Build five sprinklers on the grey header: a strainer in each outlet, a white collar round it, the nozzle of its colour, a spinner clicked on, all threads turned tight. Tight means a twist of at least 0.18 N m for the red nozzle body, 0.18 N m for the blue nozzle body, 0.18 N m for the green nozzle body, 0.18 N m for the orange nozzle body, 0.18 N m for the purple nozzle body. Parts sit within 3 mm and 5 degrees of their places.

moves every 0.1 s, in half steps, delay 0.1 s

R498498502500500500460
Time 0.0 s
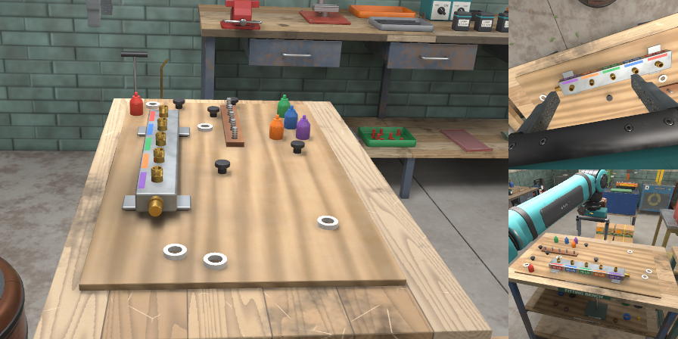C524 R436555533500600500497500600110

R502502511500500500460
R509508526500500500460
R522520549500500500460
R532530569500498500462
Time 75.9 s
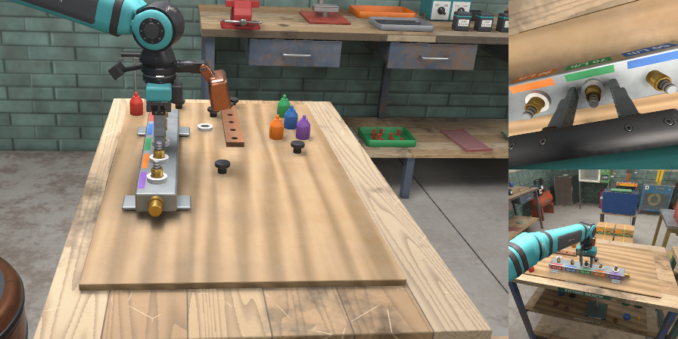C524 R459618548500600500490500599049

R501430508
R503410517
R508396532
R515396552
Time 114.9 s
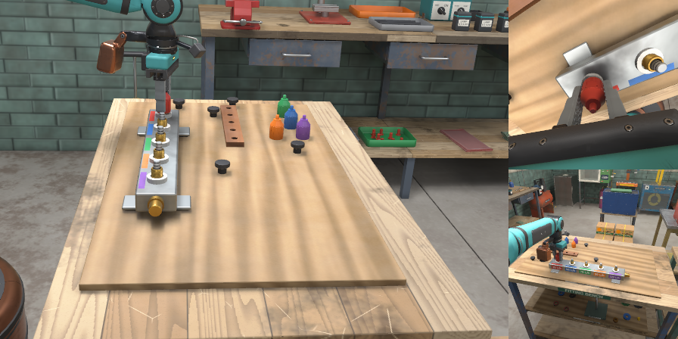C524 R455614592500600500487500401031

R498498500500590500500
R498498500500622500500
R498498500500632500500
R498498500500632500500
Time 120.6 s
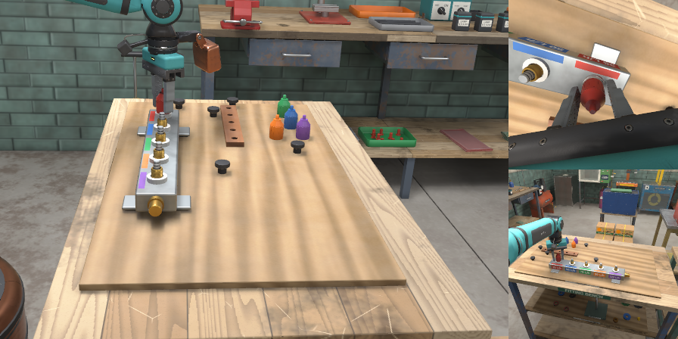C524 R455615592500600499434500575041

R498498500502372500500
R498498500502374500500
R498498500500372500500
R498498500500372500500
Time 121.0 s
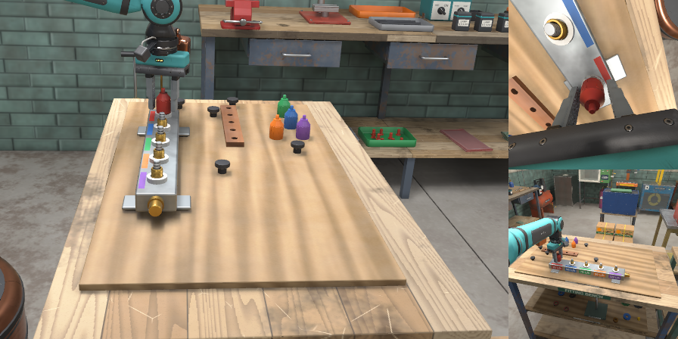C524 R455615592500600500400500507041

R500498500500372500500
R500496500500374500500
R498496500500374500500
R498498500500380500500
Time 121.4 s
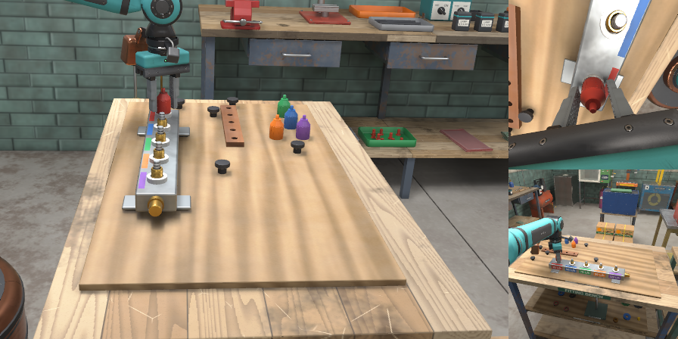C524 R455614592500600500431500427041

R498498500500416500500
R498498500500458500500
hold
R498498500500498500484
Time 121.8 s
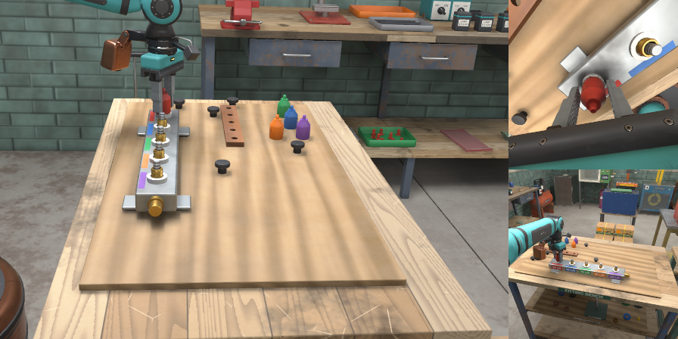C524 R455615592500600500463500407041

hold
hold
hold
R498498500500508500500
R498498500500544500500
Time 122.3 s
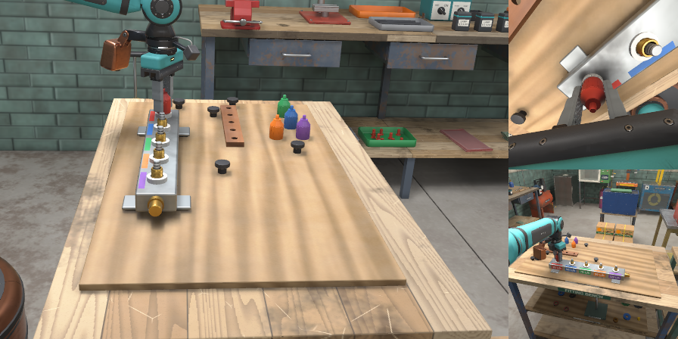C524 R455614592500600500463500407031

R498498500500586500500
R498498500500616500500
R498498500500628500500
R498498498500630500500
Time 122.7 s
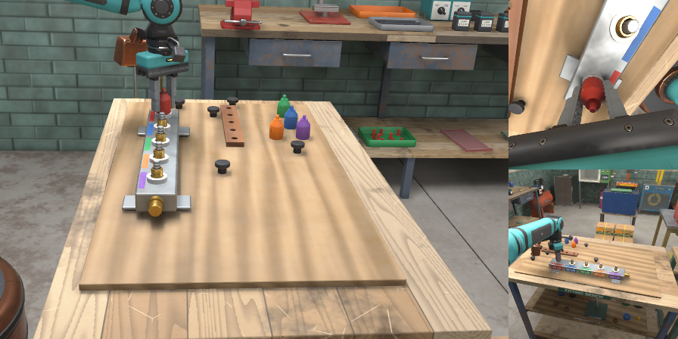C524 R455615592500600500422500437031

R498498498500630500500
R498498498500628500500
R496498497500630500500
R496498497500630500500
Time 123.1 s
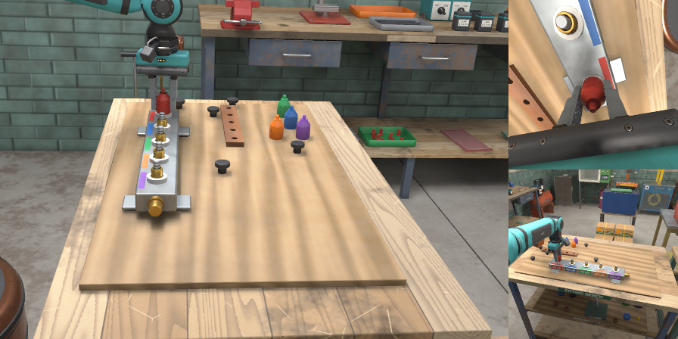C524 R455615592500600500401500512031

R496498497500630500500
R496498499500628500500
R496498499500630500500
R496498499500630500500
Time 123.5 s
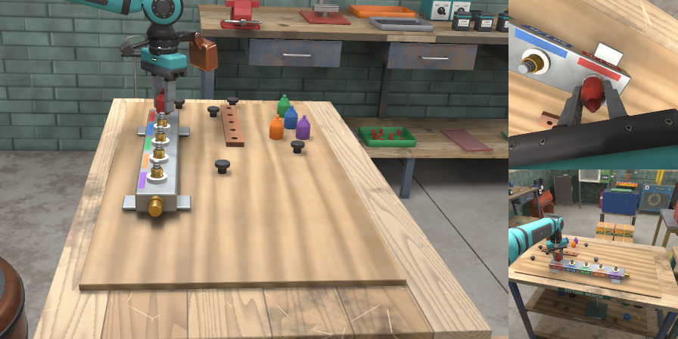C524 R455615592500600500439500579031

R494498499500630500500
R494498499500628500500
R494498499500628500500
R494498499500630500500
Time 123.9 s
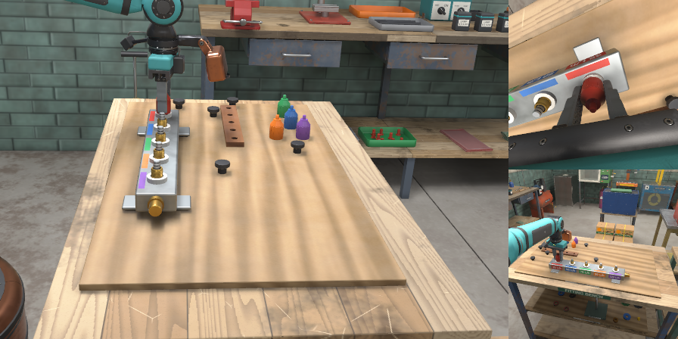C524 R455615592500600500514500599031

R494498501500630500500
R496498501500630500500
R496498501500630500500
R496498501500630500500
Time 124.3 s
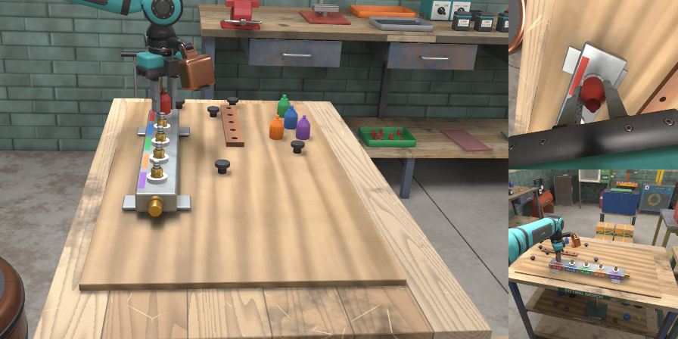C524 R455615592500600500581500559031

R496498501500628500500
R496498501500628500500
R496498501500626500500
R498498502500614500500
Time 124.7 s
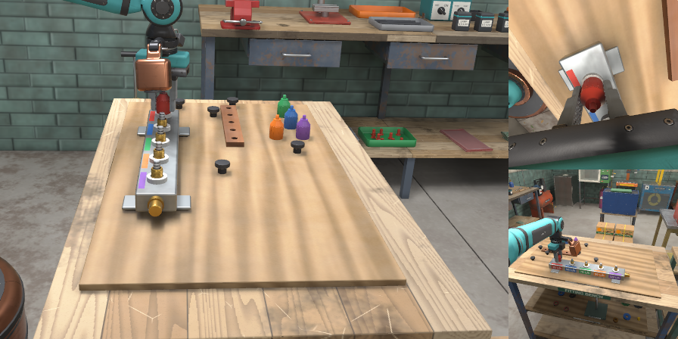C524 R455615592500600500599500484031

R498498502500598500500
R498498502500576500500
R498498502500558500500
R498498502500544500500
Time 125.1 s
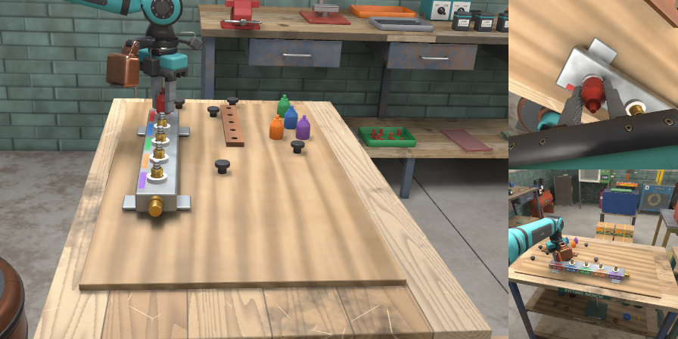C524 R455615592500600500572500430031

R498498502500532500500
R498498502500520500500
hold
hold
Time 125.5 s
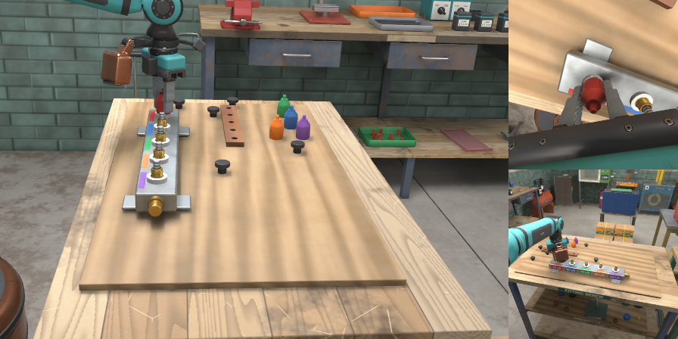C524 R455615592500600500562500422031

R496498499
hold
R498498500500500500500
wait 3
R498498500500500500514
hold
hold
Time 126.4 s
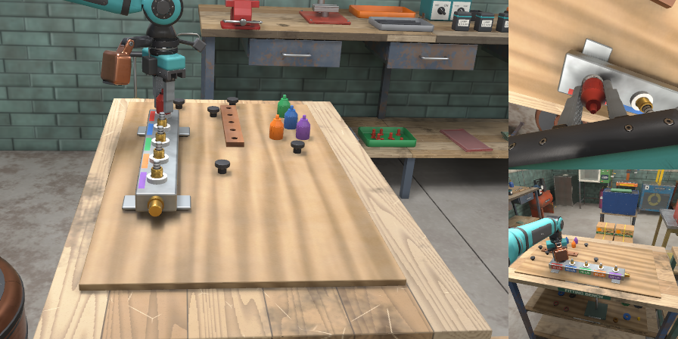C524 R455615592500600500562500421032

hold
R498496500
R498482500500492500500
R498464500500482500500
R502438500500464500500
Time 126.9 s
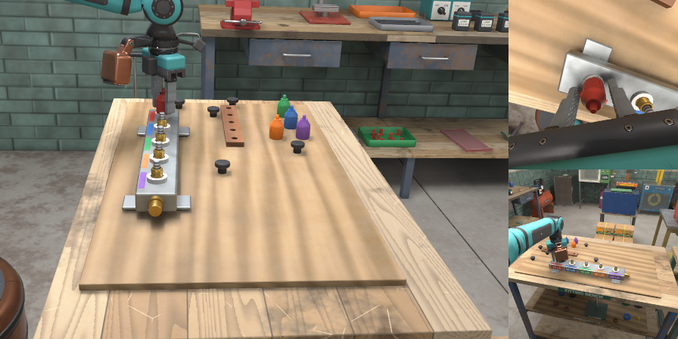C524 R455614592500600500563500422045

R509418504500448500500
R529402509500432500500
R548396515500424500500
R571408523500418500500
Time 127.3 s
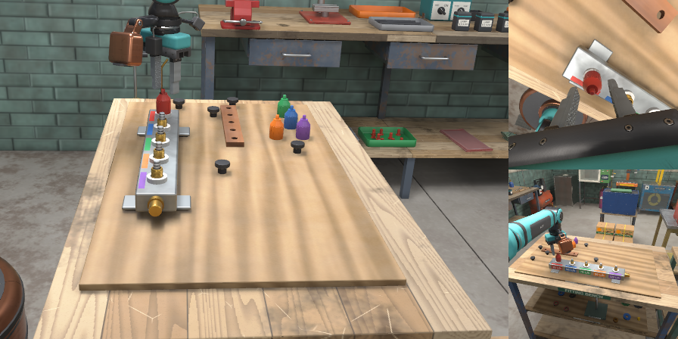C524 R457601593500600500582500443045

R590426529500416500500
R606450533502416500500
R615472537502416500500
R619492538502416498500
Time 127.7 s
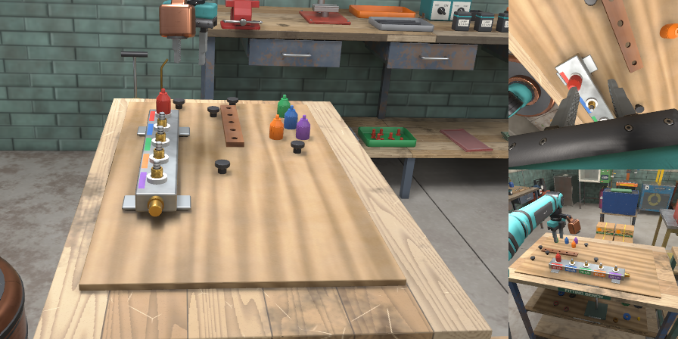C524 R472587597499600499599501490045

R619506538500416498500
R619518538500416498500
R617528538500416498500
R615540537500416498500
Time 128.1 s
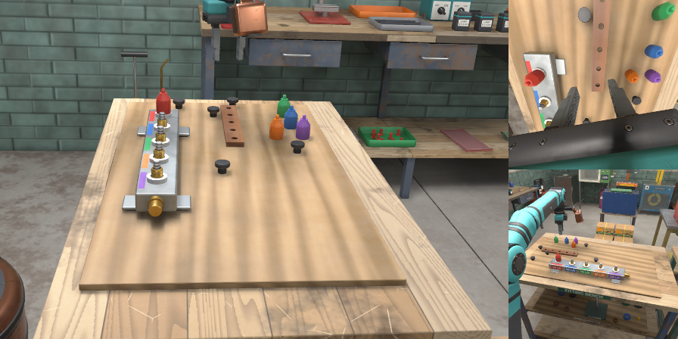C524 R493587604500600500591501541045

R612546535500418498500
R606556533500418500500
R602562531502418500500
R588568528502416500500
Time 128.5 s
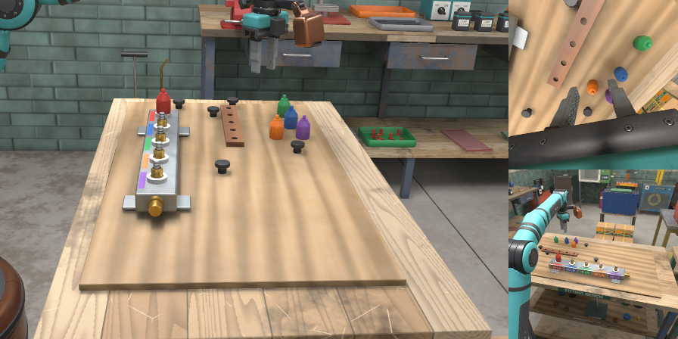C524 R513595610500600499560501580045

R573568521502416498500
R550564515500426498500
R529554509500438498500
R513540504500456498500
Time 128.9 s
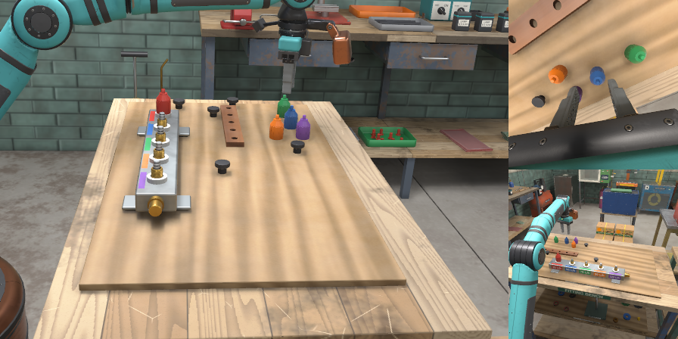C524 R527608614500600500513500599045

R504526501500470500500
R500510498500484500500
hold
hold
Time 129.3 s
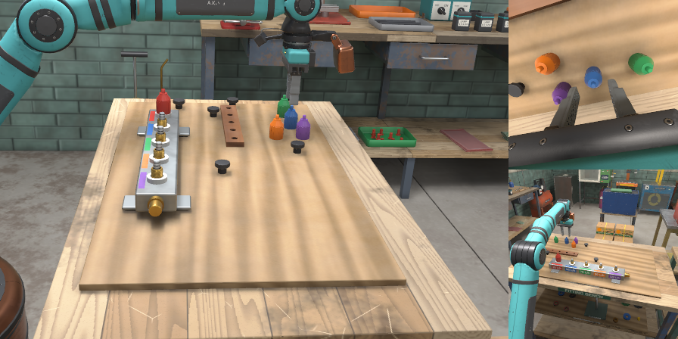C524 R529614615500600499491501600045

hold
hold
hold
hold
R498496498
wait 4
R498502498
R498530498
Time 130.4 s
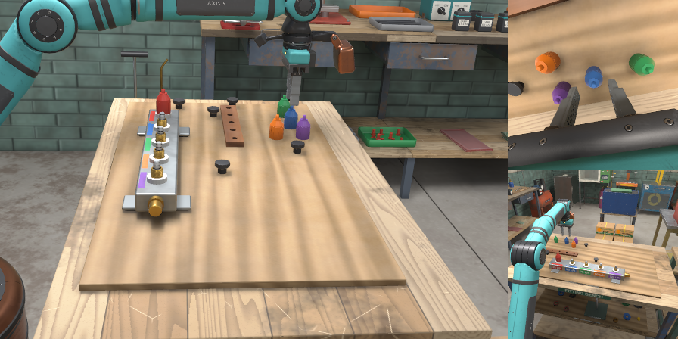C524 R529614615500600499490501600045

R498560498
R498574500
R498564500
R498542500
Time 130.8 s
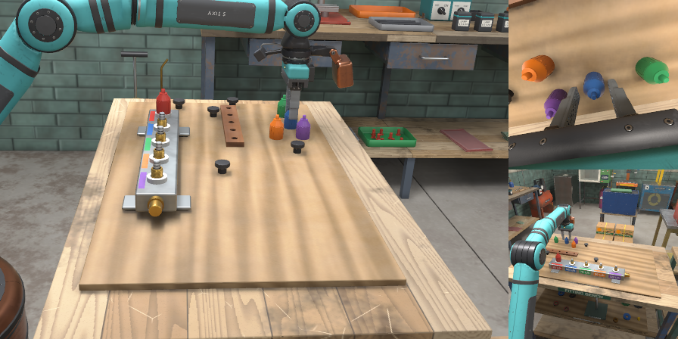C524 R530624615500600499490501600045

R496524497
hold
hold
hold
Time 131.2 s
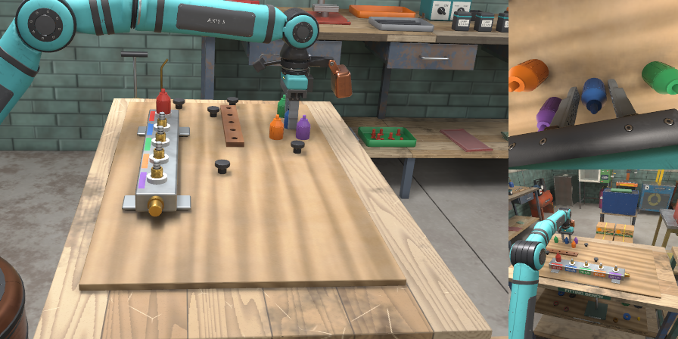C524 R529629615500600499490501600045

R498496500502500500479
hold
hold
hold
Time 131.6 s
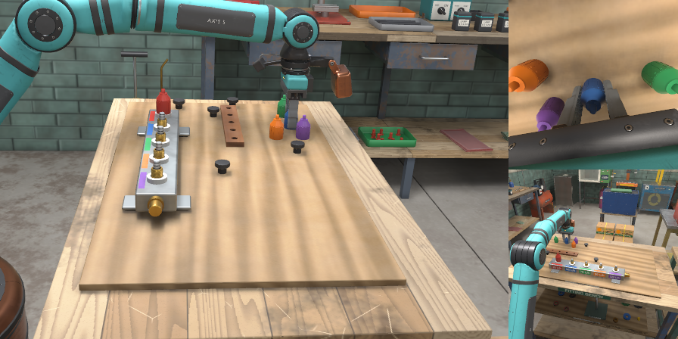C524 R529629615500600500490500600031

R498494500
R496480497
R491460494
R475440483
R452428471
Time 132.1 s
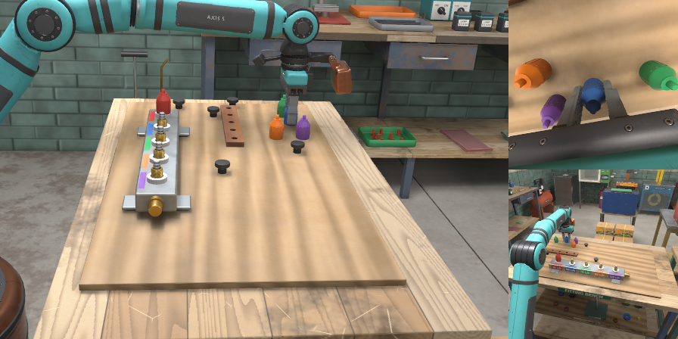C524 R528623614500600500490500600031

R429426455
R410430445
R402440437
R396448434
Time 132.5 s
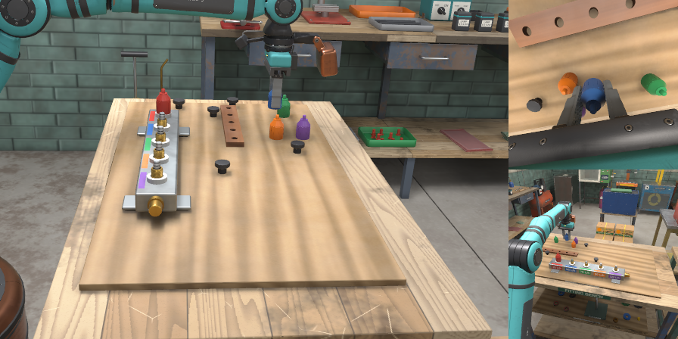C524 R514612605500600500490500600031

R394456432
R392462432
R391468431
R391472431
